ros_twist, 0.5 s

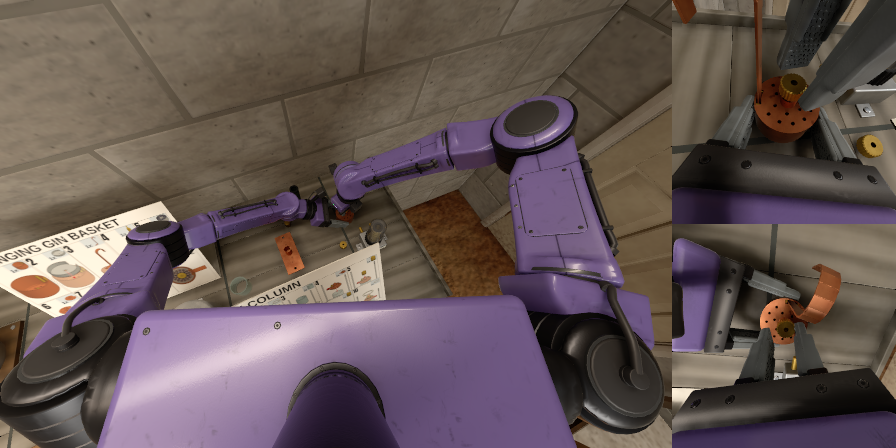R 468 -50 86, 15 1 -99, 61 -79 8, 27. L 476 -41 24, 9 -85 -51, -99 -10 0, 66. Base. Head -2 66. Camera 110 -2 752, 41 -2 -91, -4 -100 0

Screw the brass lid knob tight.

right_twist: {linear: {x: 0.010, y: 0.001, z: -0.023}, angular: {x: -0.03, y: 0.01, z: 0.21}}
right_gripper: {position: 0.027}
left_twist: {linear: {x: 0.000, y: 0.000, z: 0.000}, angular: {x: 0.00, y: 0.00, z: 0.00}}
left_gripper: {position: 0.060}
cmd_vel: {linear: {x: 0.000, y: 0.000}, angular: {z: 0.000}}
head: {pan: 0.00, tilt: 0.00}
